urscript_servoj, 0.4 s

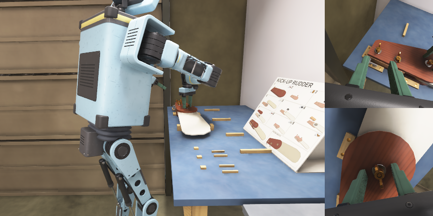R joints 78 11 -81 81 -112 91 155, 463 -7 66, 0 1 -100, -100 -6 0, 44. L joints 20 43 -18 134 -147 66 21, 451 215 168, 74 -35 -57, -42 -91 0, 35. Torso joints 507. Base. Camera -458 -889 348, 61 76 -23, 77 -63 -2
servoj([1.3670, 0.1834, -1.4101, 1.4106, -1.9507, 1.5872, 2.7064]) # right
rq_move(152) # right
servoj([0.3552, 0.7587, -0.3164, 2.3413, -2.5691, 1.1476, 0.3609]) # left
rq_move(174) # left
set_torso([0.507])
set_base([0.000, 0.000, 0.0000])

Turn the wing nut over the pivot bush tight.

servoj([1.3681, 0.2043, -1.4071, 1.4431, -1.9451, 1.5947, 2.7125]) # right
rq_move(144) # right
servoj([0.3558, 0.7580, -0.3172, 2.3422, -2.5704, 1.1489, 0.3615]) # left
set_base([0.000, 0.000, 0.0004])
